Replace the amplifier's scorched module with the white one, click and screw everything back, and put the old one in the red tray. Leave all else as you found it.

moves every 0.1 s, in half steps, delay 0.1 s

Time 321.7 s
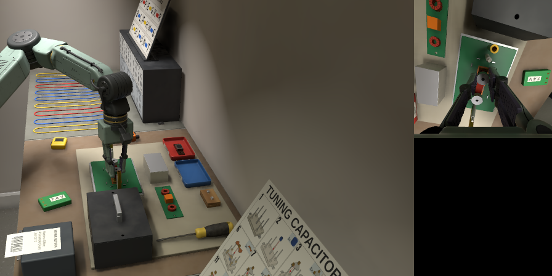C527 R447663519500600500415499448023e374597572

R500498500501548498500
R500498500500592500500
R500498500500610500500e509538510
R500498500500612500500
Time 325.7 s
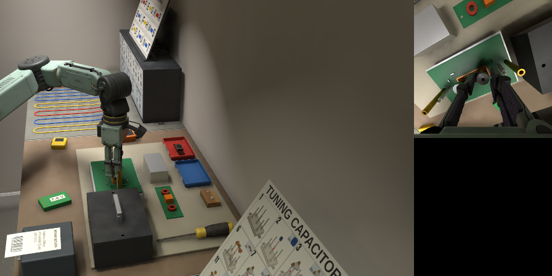C527 R447663520500600500507500400031e377614576

R498500499500386500500
R500498500500384500500e492462494
R500500500500386500500
R500500500500384500500e493460491
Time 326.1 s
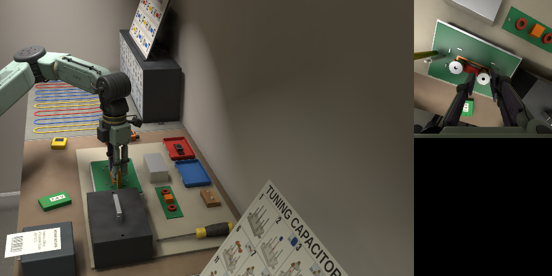C527 R447663519500600500580500441031e375606575

R500500500500384500500
R500498500500386500500e494462489
R500498500500386500500e495482496
R500500500500384500500
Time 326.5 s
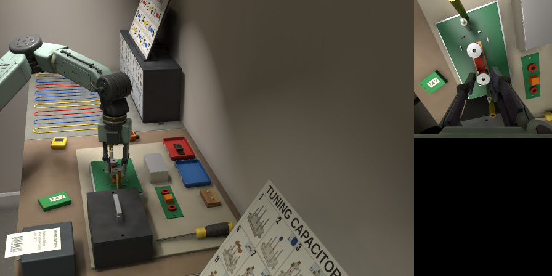C527 R447663519500600501597500522031e374599573

R501502498500382500500e500500500
R500500500500384500500e501508503
R500500500500386500500
R500500500500384500500e500500500
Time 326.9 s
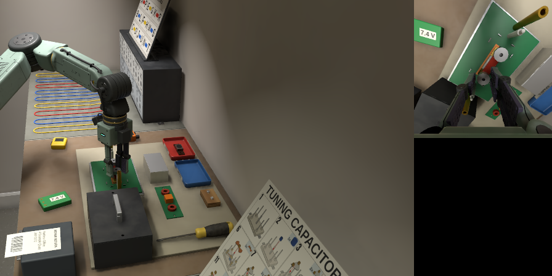C527 R447663519500600500546500589031e374598572

R500500500500382500500
R502500501500386500500e503512503
R500500500500386500500
R501500498500386500500e501506503
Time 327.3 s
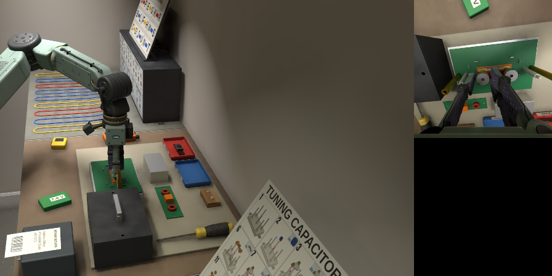C527 R447663519500600500460500592031e374599573

R500500500500386500500
R502500501500384500500e500502500
R500500500502384501500e502502501
R500500500500386500500
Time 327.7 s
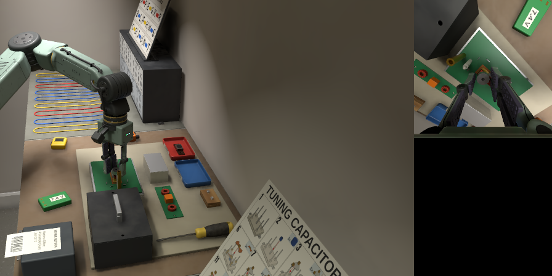C527 R447663519500600500404500529031e374599573

R500500500500386500500
R499500502500394500484e498488495
R499500502500430500500e499506502
R500500500
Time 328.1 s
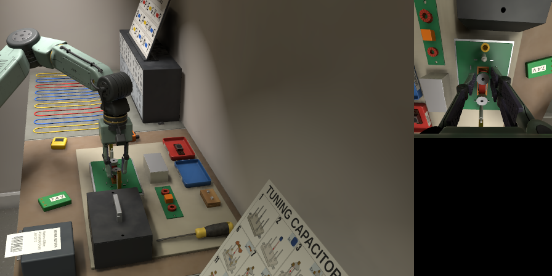C527 R447663519500600500410500457031e374596572

hold
hold
hold
hold
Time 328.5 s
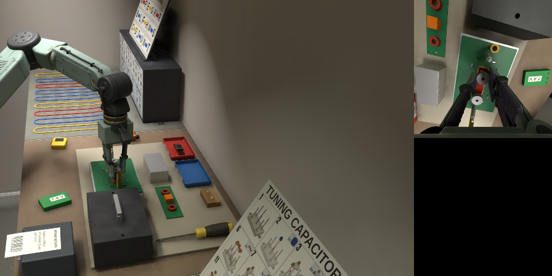C527 R447663519500600500415499448023e374597572

hold
R500498500500508500500
R500498500500548500500
R500498500500590500500
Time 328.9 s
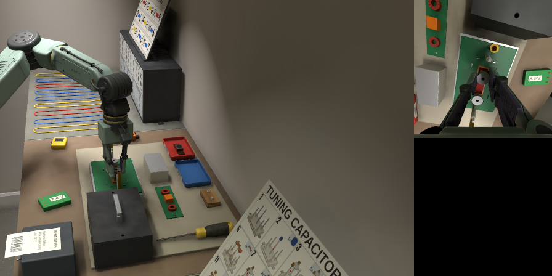C527 R447663519500600500411499455023e374599573

R501498498500610500500e509538510
R501498498500614500500
R498498499500614500500e508536508
R498498499498616499490
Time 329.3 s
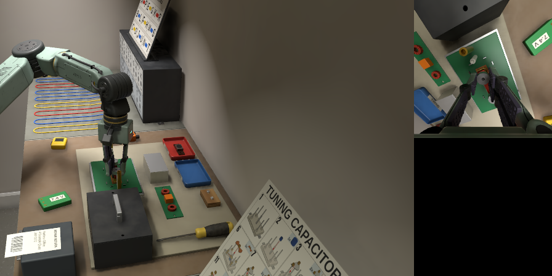C527 R447663519500600500406499535023e376608575

R498498499498614499500e507532503
R498498499500614500500
R498498499500614500500e507530503
R498498499500614500500
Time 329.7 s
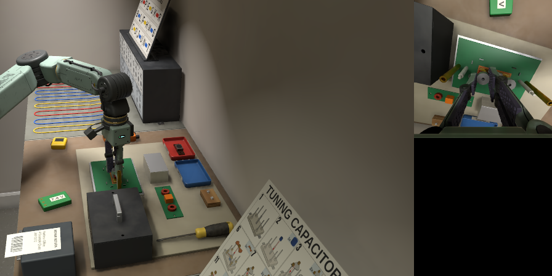C527 R447663519500600500465500594023e378615576

R498498499499616502500e499502502
R498498499499616502500e496486500
R497498501500616500500
R497498501500616500500e497502501
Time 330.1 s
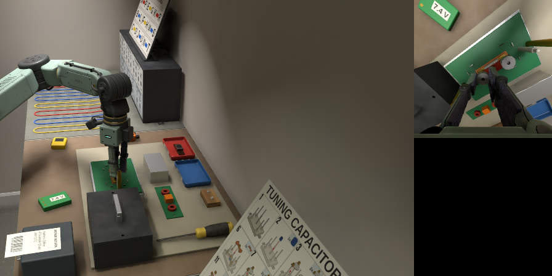C527 R447663519500600500549500587023e378617576

R497498501499614502500e496488500
R497498501499614502500e500500500
R499498502500618500500e500502500
R499498502500618500500e498494499
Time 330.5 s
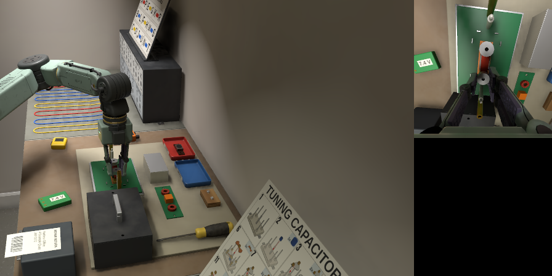C527 R447663519500600500595500530023e378616576

R499498502500614500500e500502500
R499498502500614500500e503506499
R499498502500616500500e499488497
R499498502500616500500e501496498
